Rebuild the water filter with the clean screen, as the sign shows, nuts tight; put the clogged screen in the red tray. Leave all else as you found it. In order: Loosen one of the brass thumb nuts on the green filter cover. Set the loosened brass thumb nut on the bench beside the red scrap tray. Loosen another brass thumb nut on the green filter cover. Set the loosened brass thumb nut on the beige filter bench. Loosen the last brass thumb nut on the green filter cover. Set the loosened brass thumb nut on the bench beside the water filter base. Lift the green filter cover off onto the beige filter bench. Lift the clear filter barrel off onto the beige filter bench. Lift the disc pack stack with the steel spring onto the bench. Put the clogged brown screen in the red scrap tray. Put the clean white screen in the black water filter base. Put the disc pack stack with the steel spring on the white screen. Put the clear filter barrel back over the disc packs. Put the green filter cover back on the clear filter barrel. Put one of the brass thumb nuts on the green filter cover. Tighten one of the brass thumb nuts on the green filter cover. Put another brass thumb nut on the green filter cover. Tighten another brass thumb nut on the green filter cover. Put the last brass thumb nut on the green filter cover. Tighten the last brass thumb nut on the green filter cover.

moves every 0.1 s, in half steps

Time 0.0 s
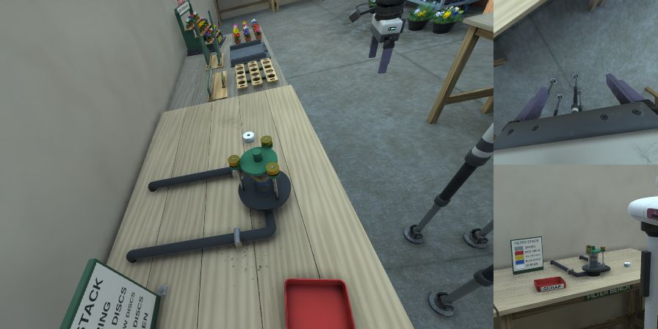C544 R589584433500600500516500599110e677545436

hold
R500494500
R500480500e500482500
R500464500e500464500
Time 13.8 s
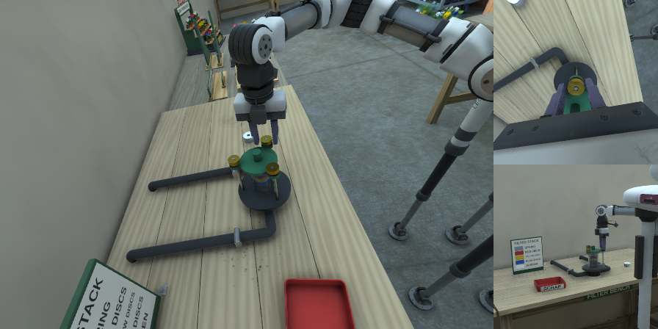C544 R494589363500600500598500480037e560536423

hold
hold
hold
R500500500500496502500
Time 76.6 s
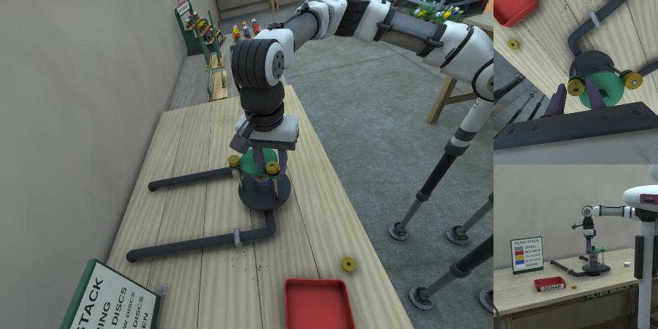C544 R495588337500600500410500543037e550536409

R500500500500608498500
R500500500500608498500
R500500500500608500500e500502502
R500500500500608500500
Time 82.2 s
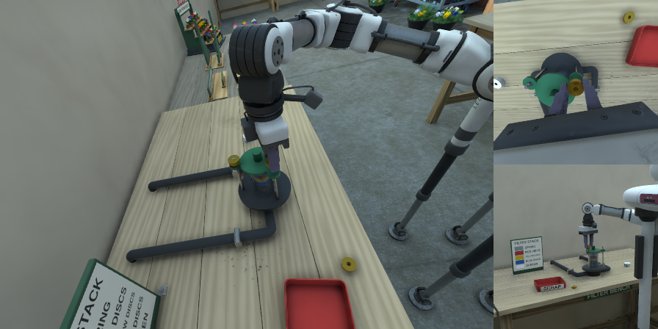C544 R496583338500600500517500401028e548544409

R538488498500560500500e518476516
R552510500500586500500e523478525
R560528501498602498500e527482531
R558540501498608498500e525482527
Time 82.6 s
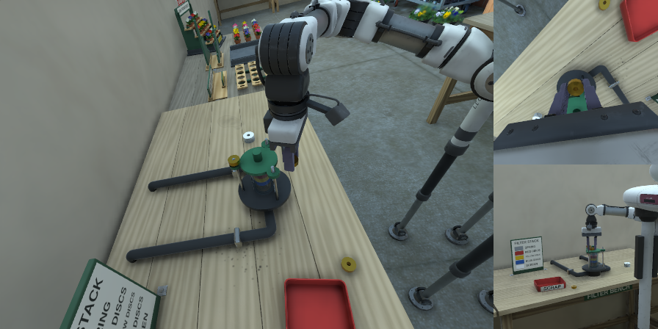C544 R507586337500600500453500412028e552539414

R550544500500610500500e522482521
R544546499500610500500e512502517
R540548501498610498500e506520519
R536552500498608498500e508508515
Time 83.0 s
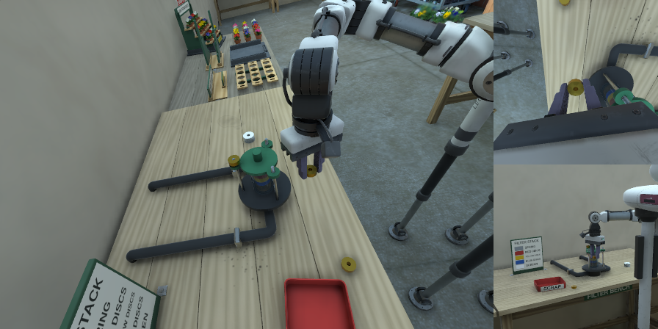C544 R517596337500600500403500474028e556539418

R532552500500608500500
R528554499500610500500e501518510
R524558501500610500500e497528512
R520562500498608500500e498516504
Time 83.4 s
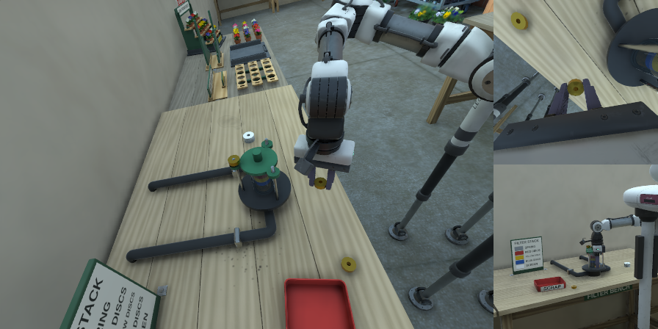C544 R523609337500600500415500552028e556541420

R518562500498608500500e500502500
R516562500500606500500e498502500
R510564499500600500500e493506493
R506558499498582500500e493508493
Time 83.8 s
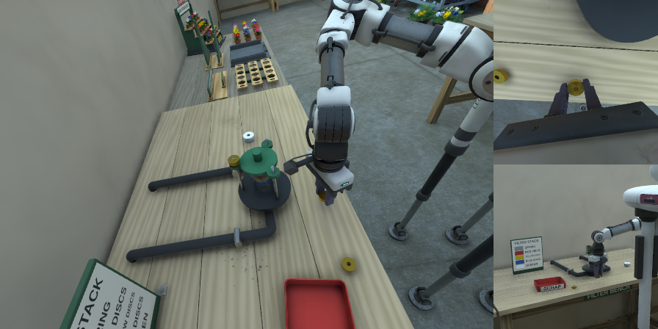C544 R525623337500600500473500596028e556542420

R502548500498560500500
R502534502500532500500
R500522500
R500510500500502500500
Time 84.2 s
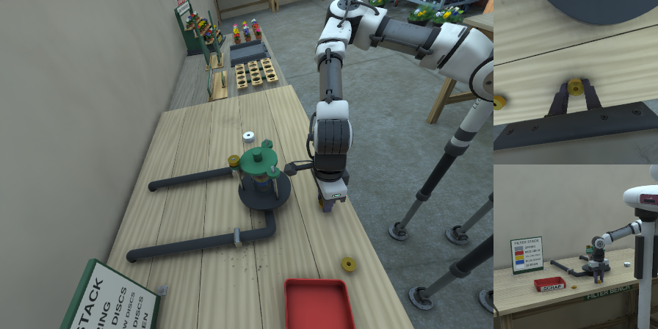C544 R526629337500600500493500600028e554545419

R500502500
R500502500
hold
R500502500500500500516
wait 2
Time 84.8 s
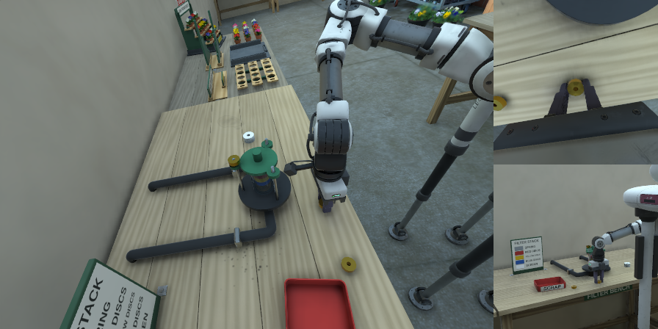C544 R526629337500600500494500600035e554545419

hold
hold
hold
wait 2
R500478500
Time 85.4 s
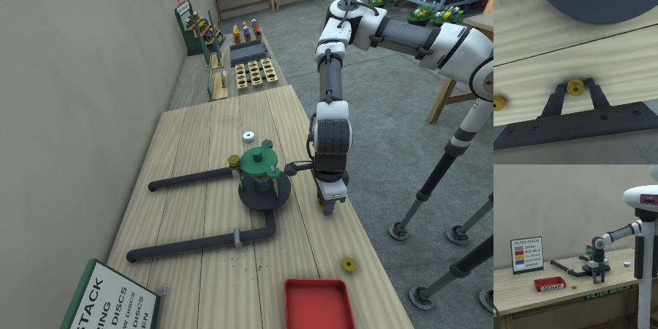C544 R526629337500600500494500600044e554545419

R500452500
R498426500e516462502
R494410501e514476504
R488402503e511490509
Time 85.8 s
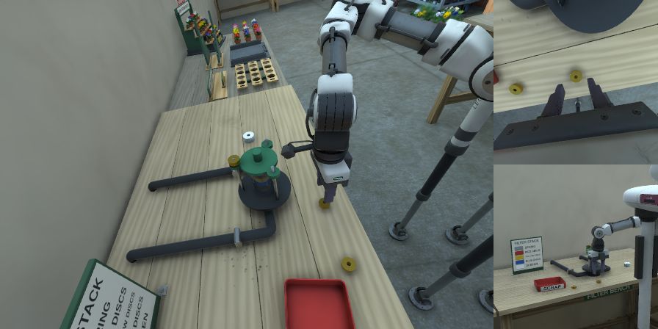C544 R525612337500600500494500600044e557539420

R479400504500502500500e508488503
R469400507500516500500e500496498
R461404508500536500500e499488492
R449412510500560498500e496478483
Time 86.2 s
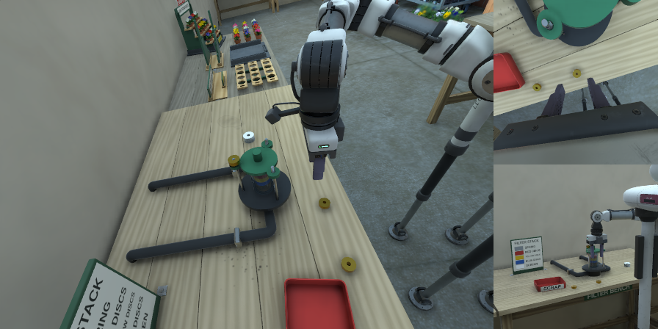C544 R518591339500600500513501599044e558537420

R436420513500582498500e491482477
R426434516500594500500
R417450519500600500500
R409464518500602502500e480492466
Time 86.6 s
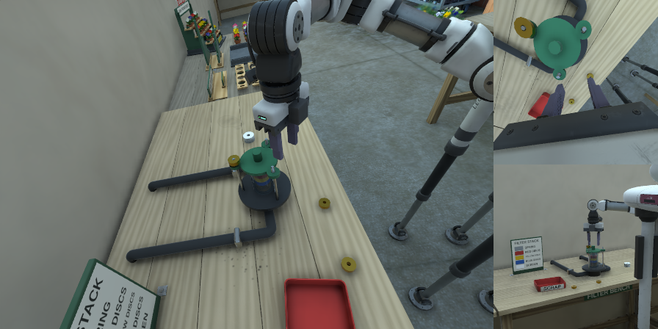C544 R501578343500600500574500567044e556532414

R405480519500602502500e472504463
R401498521500598500500e471504456
R401510521500592500500e471504452
R413524518500576502500e471510456
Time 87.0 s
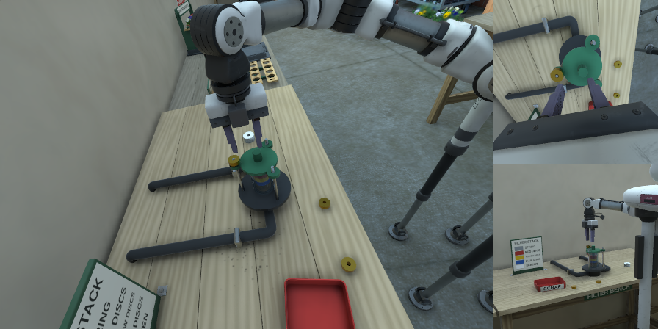C544 R481577347501600500600499502044e550533405

R428536514500558502500
R455544509500534502500
R481548504502514502500
R496538502502504502500
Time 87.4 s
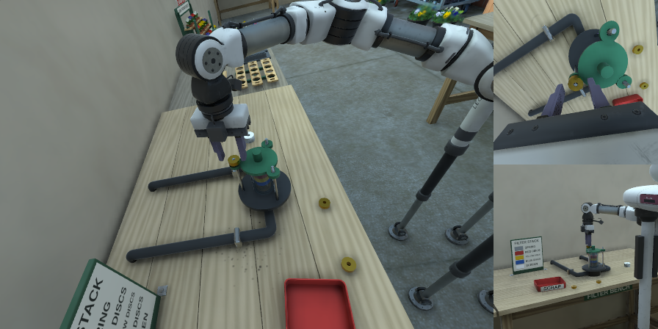C544 R473586349500600500598500480044e546537401

R500526500
R500514500
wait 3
R500500500500500500460
R500500500500500500460
R500500500500500500460
hold
hold
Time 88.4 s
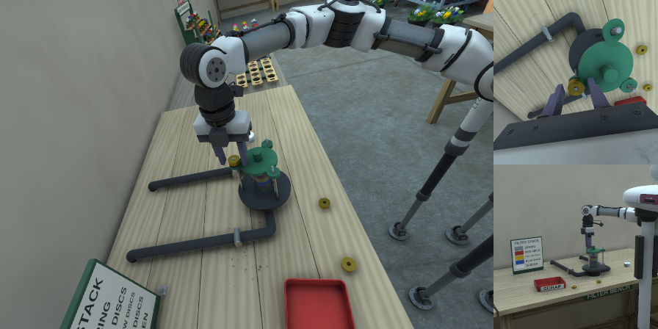C544 R473589349500600500598500480044e546539402

hold
hold
R500500500500500500461
hold
hold
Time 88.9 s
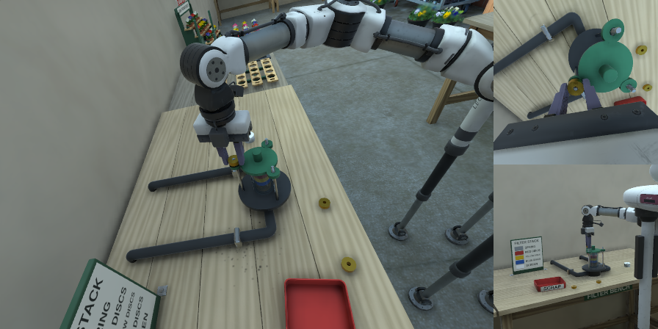C544 R473589349500600500598500480028e546539402

R500500500500488500500
R500500500500466500500e500500500
R498500500500438500500
R498500500500414500500e496510500
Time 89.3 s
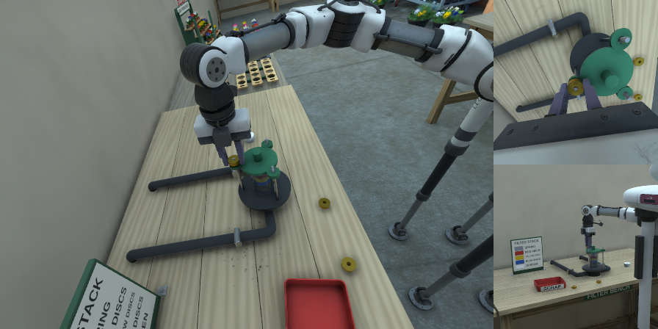C544 R473589349500600500600500505028e545540402

R498500500500398500500
R498500500500392500500e496514502
R498500500502392500500
R498500500502392500500e496508498
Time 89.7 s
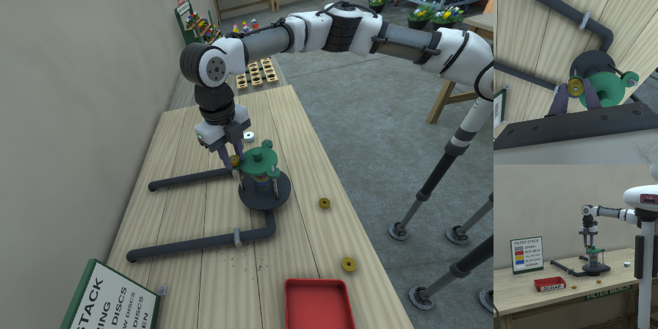C544 R473589349500600500568500573028e545543402

R498500500502392500500
R498498500502392500500e500508500
R498498500502392500500
R498498500502390500500e496510498
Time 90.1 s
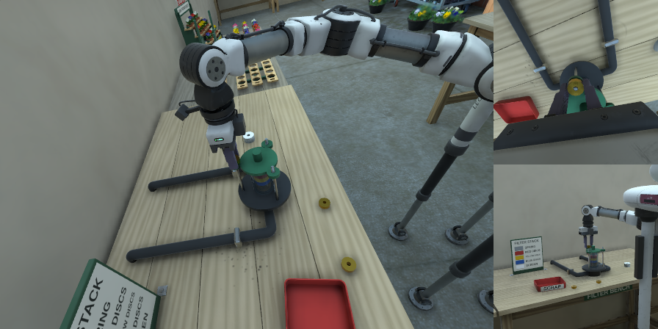C544 R473589349500600500494500600028e544545402

R498498500502390502500
R498498500502392502500e498506500
R498498500502392500500
R498498500502392502500e496504498
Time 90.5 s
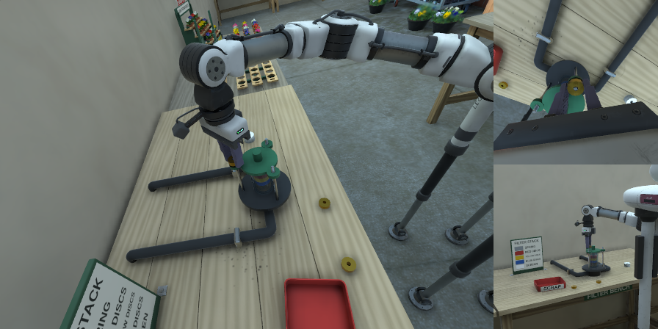C544 R473589349501600500424501565028e543547402

R498498498500392502500
R498498498500392502500e498504500
R498498498500392502500
R498498500500392502500e498506500
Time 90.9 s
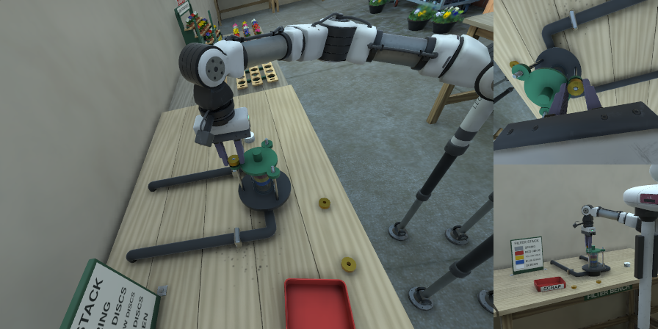C544 R473589349501600500400501490028e543549402

R498498500502392502500
R498498500502392502500e500502500
R498498498500392502500
R498498498500392502500e502500502
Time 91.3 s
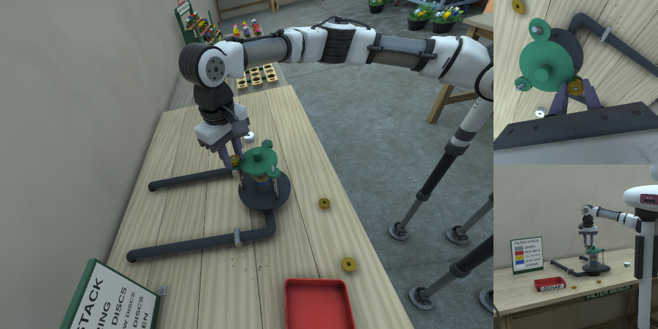C544 R473589349501600500438501422028e543550402

R498498500500390502500
R498498500500390502500
R498498500500404502500e500504502
R498498500500426502500
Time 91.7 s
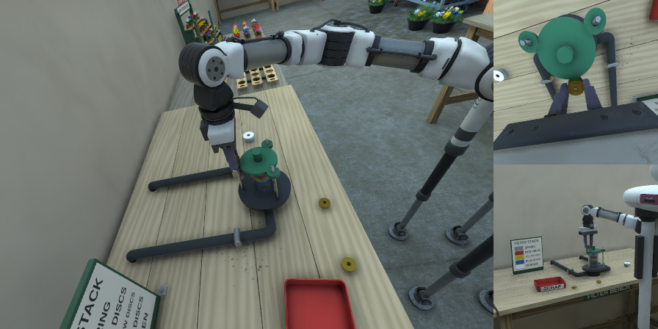C544 R473589349501600500511500401028e542551402

R498498500500452502500
hold
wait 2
R498498500500500502510
R498498500500500502509
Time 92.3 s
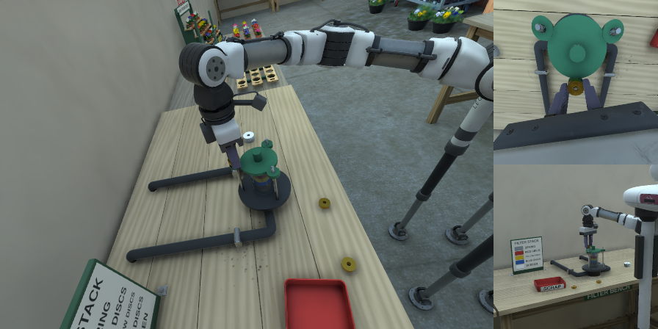C544 R473589349500600500533500405028e542552402

hold
hold
hold
hold
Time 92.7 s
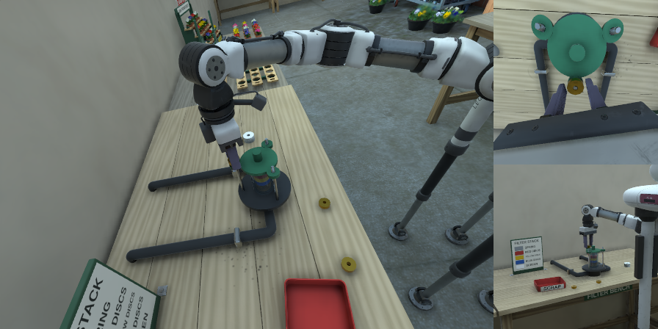C544 R473589349500600500532500405037e542552402

hold
hold
R500502500500512500500
R502502500500534500500
R502500500500562500500e504492502
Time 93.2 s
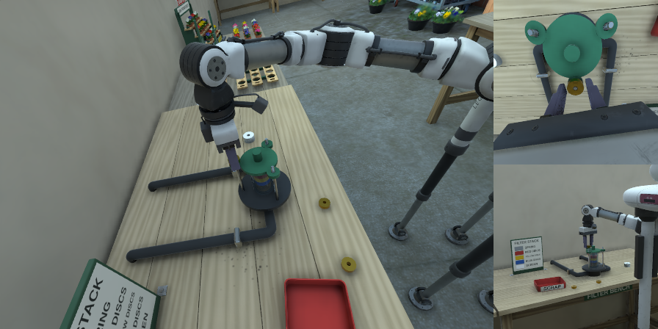C544 R473589349500600500515500401037e542552402

R500500500498588500500
R500498500498602500500e498494498
R500500500498606498500
R500500500500608500500e500492498
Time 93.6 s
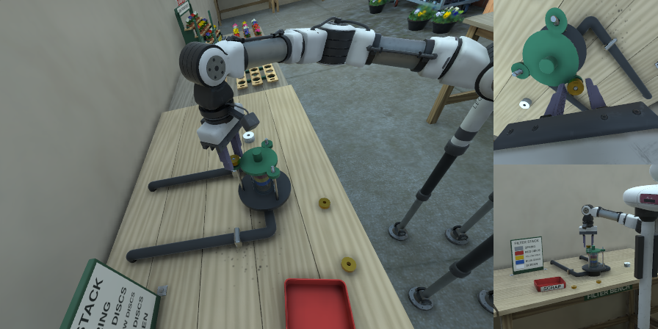C544 R473589349500600500444500417037e543551402

R500500500500608500500
R500498500500608500500e504488500
R500500500498608500500
R500500500498608500500e502492500
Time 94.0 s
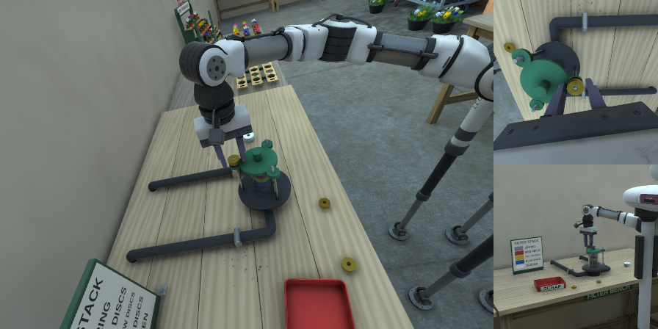C544 R473589349500600500401500484037e543549402

R500502500498608500500
R500500500500608500500e500492498
R500500500498608498500
R500500500498608500500e500488498
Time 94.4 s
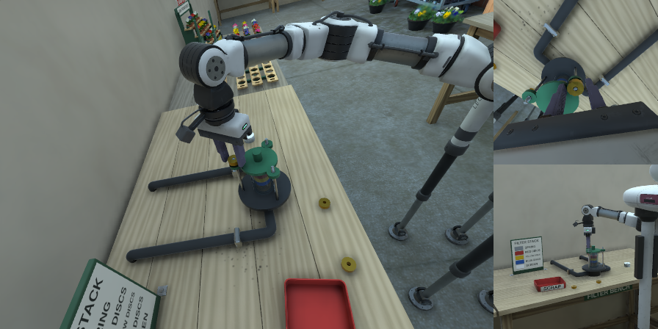C544 R473589349500600500420500560037e543548402

R500500500500608500500
R500498500500608500500e502488498
R500500498498608500500
R500500500498608500500e502490500
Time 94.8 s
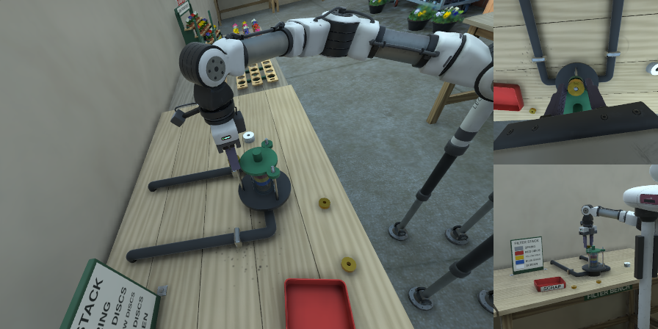C544 R473589349500600500488500599037e544545402

R500500500498608500500
R500500500500608500500e506486501
R500502500498608500500
R500500500498608500500
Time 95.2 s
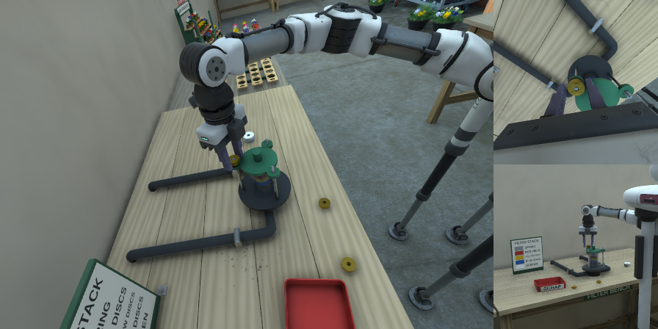C544 R473589349500600500563500578037e545543402

R500500500500608500500e504486498
R500500500500608500500
R502498500498608500500e504484498
R500500500498596500500
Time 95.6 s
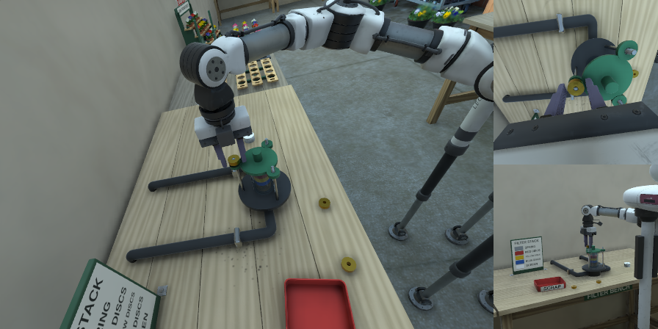C544 R473589349500600500600500509037e545540402

R500500500498574500500
R500502500500546500500
R500500500500520500500
hold
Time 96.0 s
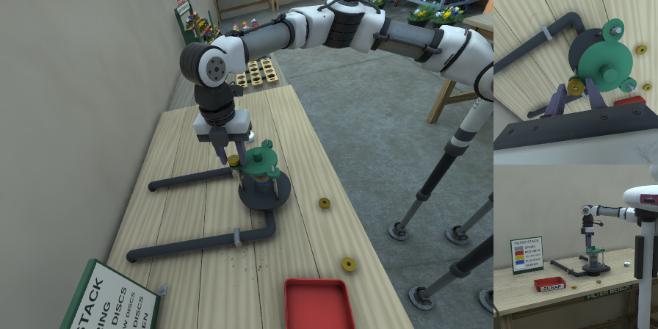C544 R473589349500600500598500480037e546540402

hold
R500500500500500500463
hold
hold
hold
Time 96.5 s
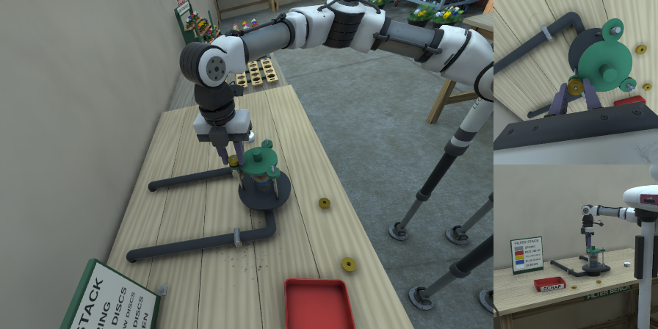C544 R473589349500600500598500480028e546540402

hold
hold
R500500500500488500500e500494498
R500500500500466500500
R500500500500438500500
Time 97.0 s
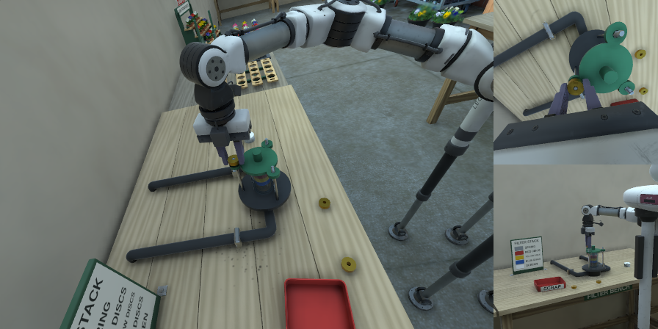C544 R473589349500600500600500491028e546539402

R500500500502414500500e496510500
R500500500502398500500
R498500500502392500500e496512500
R498500500500392500500
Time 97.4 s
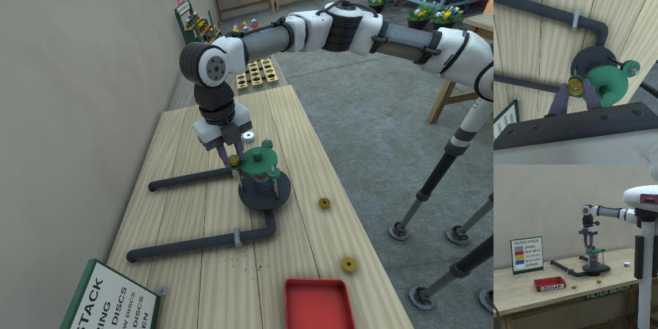C544 R473589349500600500581500559028e545542402

R498500500500392500500e498510500
R498500500500392500500
R498500500502392502500e496508500
R498500500502392502500
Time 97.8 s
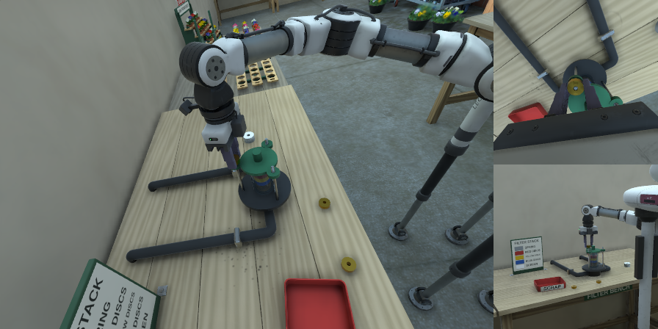C544 R473589349500600500514500599028e544545402

R498500500500392500500e498508500
R498500500502392500500
R498500500502392502500e498506500
R498500500500392502500
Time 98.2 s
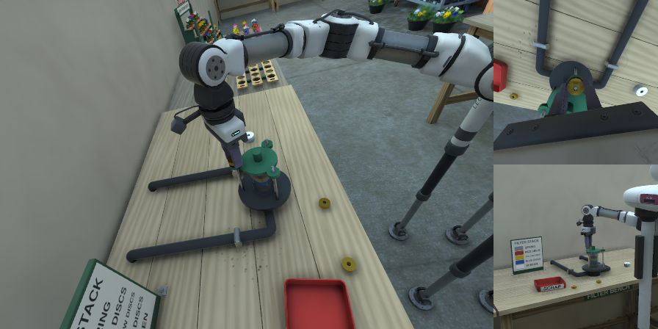C544 R473589349501600500438500579028e544547402

R498500500502392502500e498506500
R498500498502392502500
R498500498502392502500e496506498
R498500498500392502500
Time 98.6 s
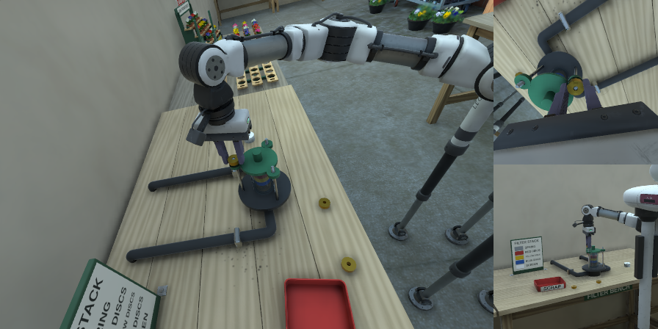C544 R473589349501600500401501510028e543548402

R498500498500392502500e498504500
R498500498500392502500
R498500498500392502500e502502502
R500500498500390502500
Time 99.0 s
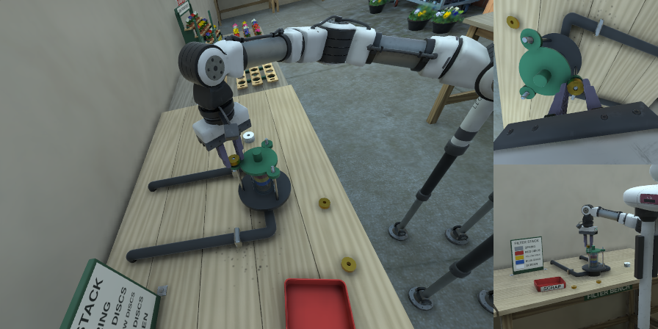C544 R473589349501600500424501436028e543550402

R500500498500390502500
R500500498500392502500e500504502
R500500498500392502500
R500500500500404502500
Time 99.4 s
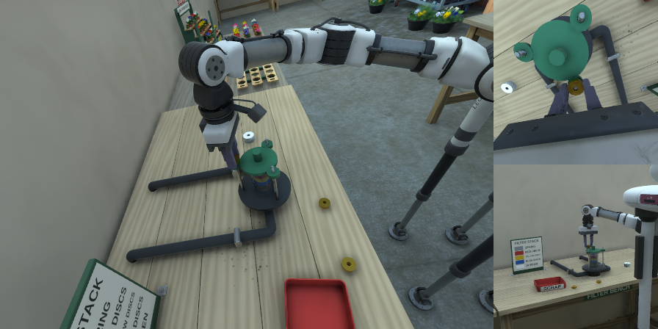C544 R473589349500600500494500400028e542551402

R500500500500426500500e500500500
R500500500500452500500
hold
hold
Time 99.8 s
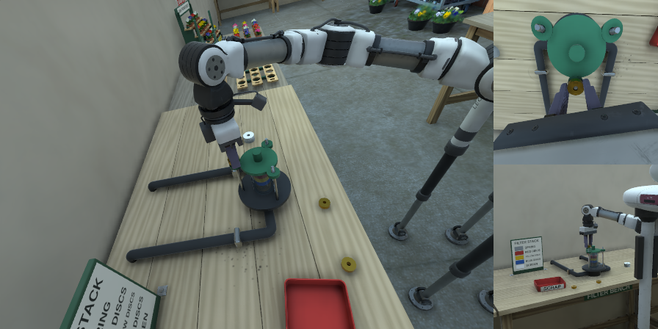C544 R473589349500600500532500405028e542551402

R500500500500500500500
hold
hold
R500500500500500500510
R500500500500500500509
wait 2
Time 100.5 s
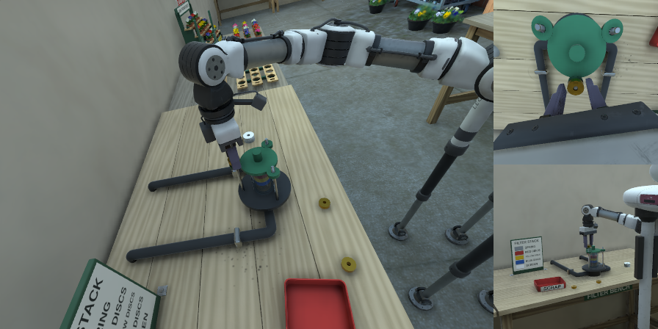C544 R473589349500600500532500405038e542551402

hold
hold
R500500500500512500500
R500500500500534500500
R500500500500560500500
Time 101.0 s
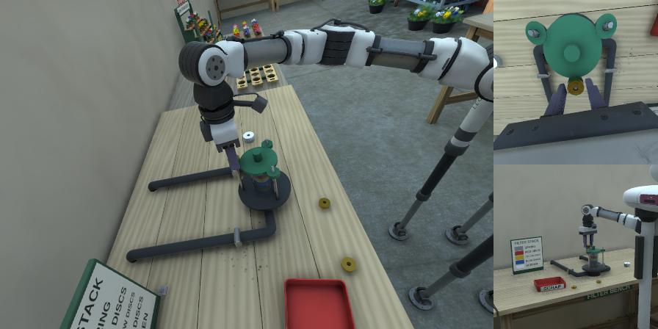C544 R473589349500600500515500401037e542551402

R500500500500586500500e504492502
R500500500500602500500
R500498500500608500500
R500500500498608500500e500492500
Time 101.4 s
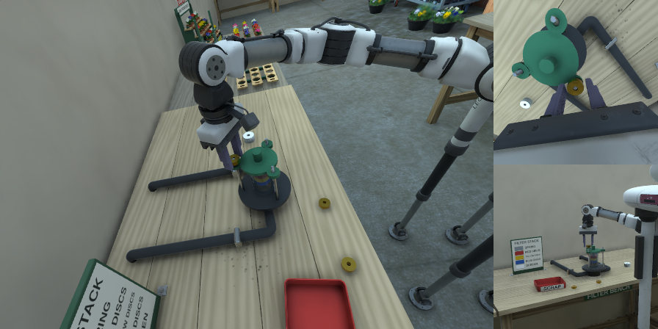C544 R473588349500600500443500418037e543551402

R500500500498608500500
R500500502500608500500
R500502500500608500500e500492498
R500500500500608500500
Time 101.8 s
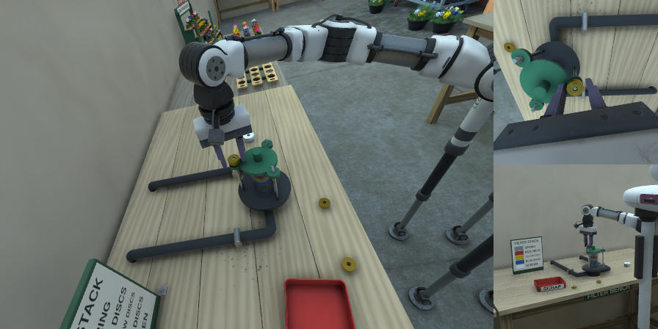C544 R473589349500600500401500484037e543549402

R500498500498608500500e502490500
R500500500498608500500
R500500500498608500500e502490500
R500500498498608500500
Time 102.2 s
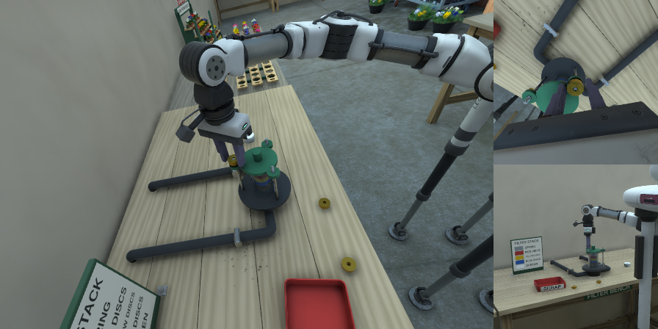C544 R473588349500600500420500560037e544547402

R500500500498608500500
R500502500500608498500e502490498
R500500500500608498500
R500498498498608500500e504488500
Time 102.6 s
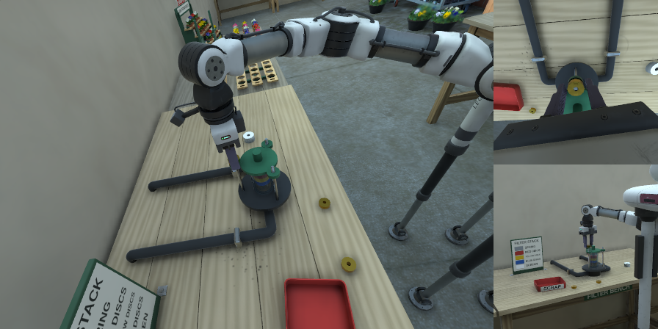C544 R473588349500600500488500599037e544545402

R500500500498608500500
R500500502500608500500e504488500
R500500500500608500500
R500500500498608500500e504488500
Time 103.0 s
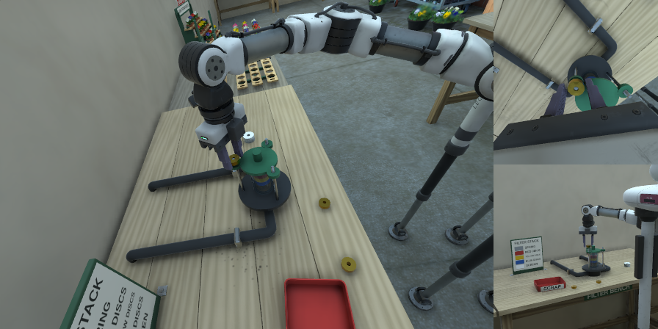C544 R473588349500600500563500578037e544543402

R500502500498608500500
R500500500500608500500e504486498
R502500498500608500500
R500500500500596500500e504486498
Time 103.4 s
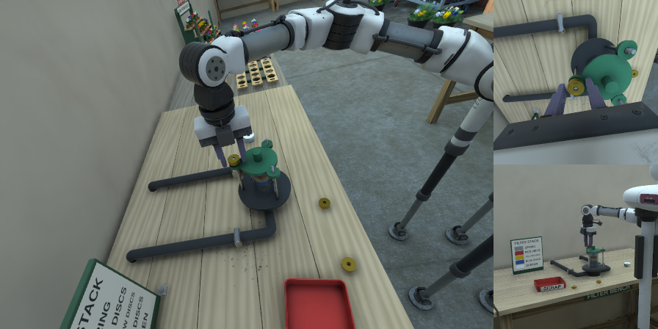C544 R473589349500600500600500509037e545541402

R500500500498574500500
R500500500498546500500
R500500500500520500500
hold
